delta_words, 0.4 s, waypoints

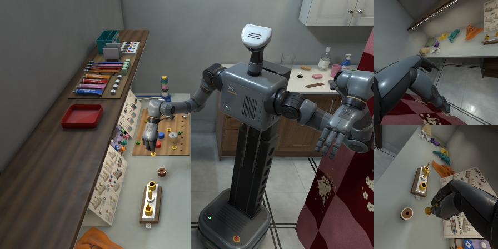R -177 973 1101, 1 100 0, -37 0 -93, 0, tips 17 40 123, 24 58 125, 6 51 123, -14 42 56. L 486 613 724, 0 100 0, 69 0 72, 96, tips 17 13 122, 29 -106 123, 6 -107 125, -18 -107 121. Base. Camera 1158, 0 60 80, 100 0 0

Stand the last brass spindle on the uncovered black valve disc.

R right 8 down 29 near 98 cw 14t502508497i499493497m500500501r500500500 L right 0
